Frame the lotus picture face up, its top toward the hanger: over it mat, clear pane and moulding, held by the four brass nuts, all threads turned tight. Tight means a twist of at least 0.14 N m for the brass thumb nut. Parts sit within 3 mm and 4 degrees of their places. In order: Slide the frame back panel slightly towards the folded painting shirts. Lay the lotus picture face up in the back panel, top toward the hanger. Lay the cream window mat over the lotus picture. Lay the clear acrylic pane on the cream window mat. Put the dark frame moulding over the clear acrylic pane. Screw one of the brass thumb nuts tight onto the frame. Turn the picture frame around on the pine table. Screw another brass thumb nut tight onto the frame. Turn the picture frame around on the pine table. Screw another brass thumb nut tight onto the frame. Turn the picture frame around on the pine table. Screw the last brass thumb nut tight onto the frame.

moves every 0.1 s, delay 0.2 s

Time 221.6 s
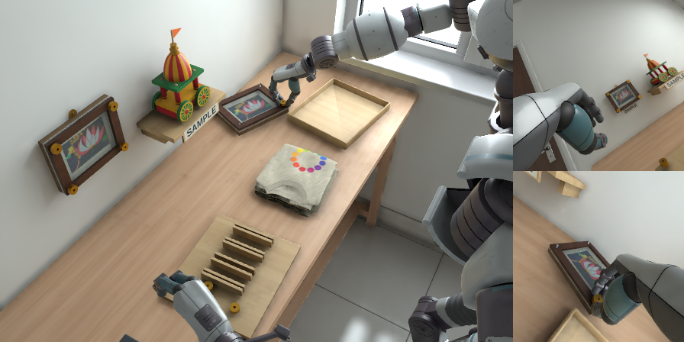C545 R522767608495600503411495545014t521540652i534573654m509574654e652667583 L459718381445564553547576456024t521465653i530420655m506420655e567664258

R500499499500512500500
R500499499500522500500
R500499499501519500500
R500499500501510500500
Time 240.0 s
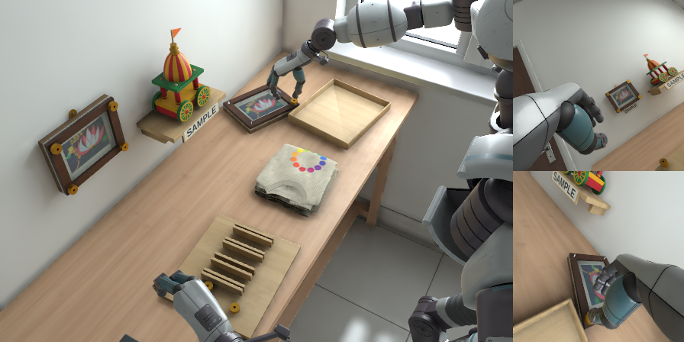C545 R524760609500600500400500504039t521528653i533587655m509587654e653667583 L459718381445564553547576456024t521465653i530420655m506420655e567664258

R503500501500481500500
R502500501500480500500
R503501501499480499500
R503500501500481499500
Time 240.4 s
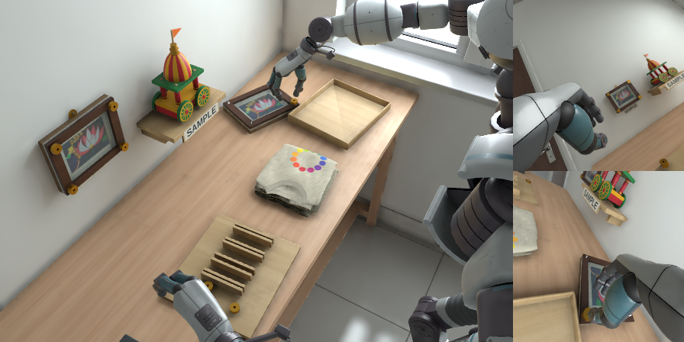C545 R525760609499600501403500476039t521528653i533588655m509587654e651670582 L459718381445564553547577456024t521465653i530420655m506420655e567663258

R503499501500481500500
R503500500500481500500
R502499500500481500500e481503499
R503500501500482499500
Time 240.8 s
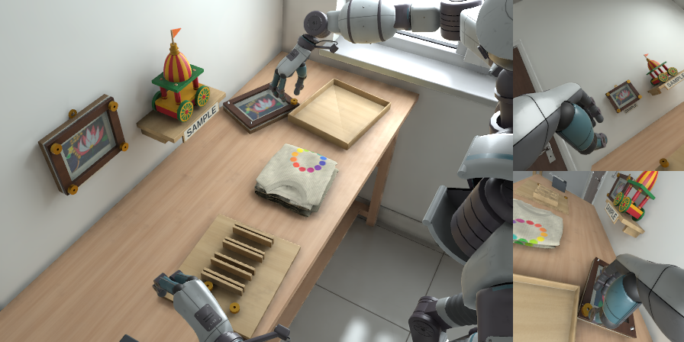C545 R527760609499600500414499449039t521528653i533588655m509587654e646674582 L459718381445564553547576456024t521465653i530420655m506420655e567663258

R502499501500483499500
R502500501500487499500
R501500501500492499500
R501500501500496499500
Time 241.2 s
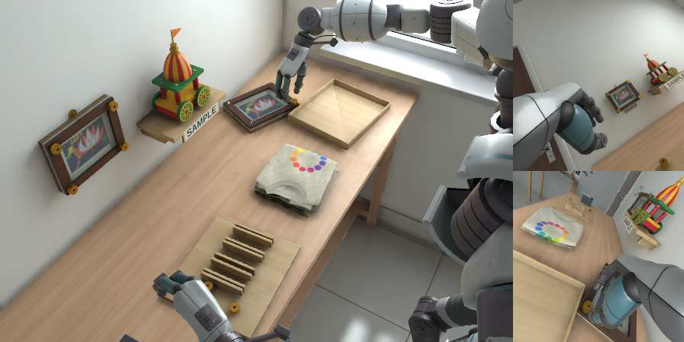C545 R528760610499600500430500429039t521528653i533588655m509587654e638676581 L459718381445564553547576456024t521465653i530420655m506420655e567663258

hold
R500500499500500500500
hold
hold
